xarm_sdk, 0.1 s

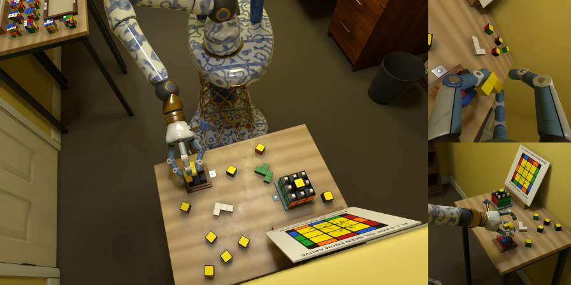R 582 -158 128, 87 15 -46, 38 -81 45, 41, tips 0 -30 146, 23 13 146, -25 15 146. Camera 899 -56 879, -47 -2 -88, 9 99 -7
arm.set_servo_cartesian([581.7, -157.8, 127.6, 136.0, -49.7, 61.5])
arm.set_gripper_position(248)
arm.move_thumb(0.0, -29.8, 146.1)
arm.move_index(23.2, 13.4, 145.6)
arm.move_middle(-25.2, 15.2, 146.2)

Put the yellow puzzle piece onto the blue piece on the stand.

arm.set_servo_cartesian([582.8, -157.7, 126.7, 135.7, -49.9, 61.7])
arm.set_gripper_position(159)
arm.move_thumb(0.0, -26.1, 145.1)
arm.move_index(23.0, 13.3, 145.5)
arm.move_middle(-21.5, 10.4, 144.5)
